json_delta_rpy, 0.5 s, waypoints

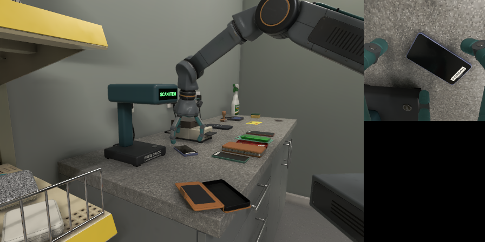R 531 473 58, 18 6 -98, -93 -32 -19, 106, tips 0 -61 147, 53 30 147, -53 30 147. Camera -279 528 248, 99 -6 -16, -6 -100 0

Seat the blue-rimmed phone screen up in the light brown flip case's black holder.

{"arm": {"position": {"x": 0.2, "y": 1.9, "z": -24.0}, "grip": 0.55, "thumb": {"thumb_x": 0.0, "thumb_y": 13.0, "thumb_z": 0.1}, "index": {"index_x": -15.5, "index_y": -9.2, "index_z": 0.0}, "middle": {"middle_x": 15.6, "middle_y": -9.2, "middle_z": 0.0}}}
